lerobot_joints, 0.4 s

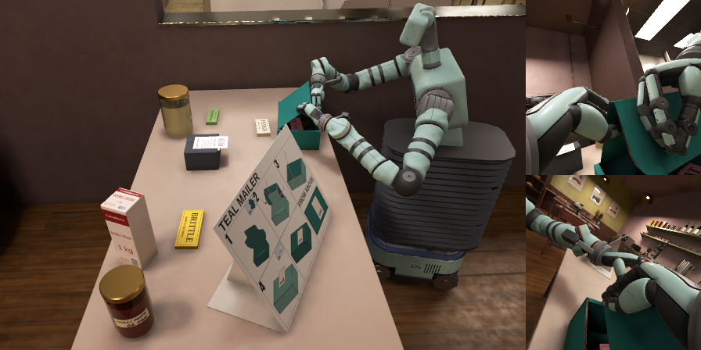R joints 83 14 -30 85 98 -80 16, 526 167 144, -15 44 -89, 24 89 40, 0, tips 12 35 104, 18 42 105, 4 40 105. L joints 30 64 -7 124 25 -18 82, 588 202 162, 56 -71 -43, -66 -8 -74, 0, tips 11 -33 104, 18 -46 104, 2 -46 106. Torso joints 103. Base. Camera 456 1556 851, 17 -79 -59, -98 -20 -1
{"right_j1.pos": 82.9, "right_j2.pos": 13.6, "right_j3.pos": -30.1, "right_j4.pos": 85.2, "right_j5.pos": 98.5, "right_j6.pos": -79.5, "right_j7.pos": 16.0, "right_grip.pos": 0, "right_thumb_x.pos": 12.4, "right_thumb_y.pos": 35.0, "right_thumb_z.pos": 104.0, "right_index_x.pos": 18.4, "right_index_y.pos": 42.3, "right_index_z.pos": 105.4, "right_middle_x.pos": 3.7, "right_middle_y.pos": 39.9, "right_middle_z.pos": 104.7, "left_j1.pos": 29.8, "left_j2.pos": 64.2, "left_j3.pos": -7.4, "left_j4.pos": 123.9, "left_j5.pos": 24.6, "left_j6.pos": -18.2, "left_j7.pos": 82.4, "left_grip.pos": 0, "left_thumb_x.pos": 10.7, "left_thumb_y.pos": -32.9, "left_thumb_z.pos": 103.7, "left_index_x.pos": 18.2, "left_index_y.pos": -46.0, "left_index_z.pos": 104.2, "left_middle_x.pos": 2.4, "left_middle_y.pos": -45.8, "left_middle_z.pos": 106.1, "t1.pos": 103.0, "forward.pos": 0.0, "left.pos": 0.0, "turn_left.pos": 0.0}

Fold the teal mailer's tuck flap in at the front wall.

{"right_j1.pos": 76.6, "right_j2.pos": 13.0, "right_j3.pos": -31.0, "right_j4.pos": 91.0, "right_j5.pos": 90.3, "right_j6.pos": -75.1, "right_j7.pos": 6.6, "right_grip.pos": 1, "right_thumb_x.pos": 13.2, "right_thumb_y.pos": 38.9, "right_thumb_z.pos": 102.6, "right_index_x.pos": 17.9, "right_index_y.pos": 40.0, "right_index_z.pos": 104.7, "right_middle_x.pos": 3.5, "right_middle_y.pos": 40.2, "right_middle_z.pos": 104.2, "left_j1.pos": 24.1, "left_j2.pos": 56.7, "left_j3.pos": -5.7, "left_j4.pos": 124.2, "left_j5.pos": 15.2, "left_j6.pos": -11.3, "left_j7.pos": 75.2, "left_grip.pos": 0, "left_thumb_x.pos": 14.1, "left_thumb_y.pos": -53.3, "left_thumb_z.pos": 94.1, "left_index_x.pos": 17.0, "left_index_y.pos": -36.3, "left_index_z.pos": 99.8, "left_middle_x.pos": 5.0, "left_middle_y.pos": -27.9, "left_middle_z.pos": 95.1, "t1.pos": 102.7, "forward.pos": 0.1, "left.pos": 0.1, "turn_left.pos": 0.0}
